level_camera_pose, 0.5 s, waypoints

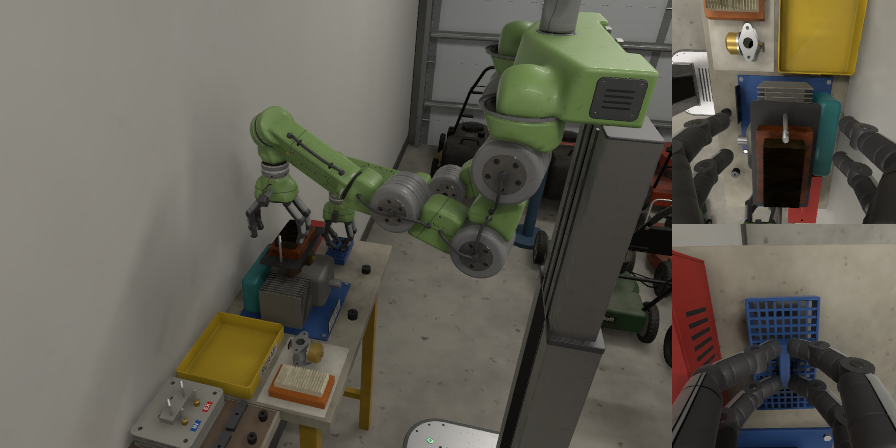R 13 863 1326, 1 100 0, 96 -1 -26, 3, tips 18 -9 146, 18 10 146, -18 10 146, -18 -9 146. L -128 632 1019, 1 100 -1, -96 1 27, 95, tips 18 56 147, 18 -55 146, -18 -56 147, -18 55 147. Base. Camera 1771, 0 51 86, 100 0 0
R503716581501600500596499474003t500500500i500500500m500500500r500500500 L468658505501600499404501527095t500500500i500500500m500500500r500500500 B500500500

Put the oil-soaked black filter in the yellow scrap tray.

R503719581500600500596500474000t500525485i500463475m500463475r500535477 L474664524500600500404500527095r500501500
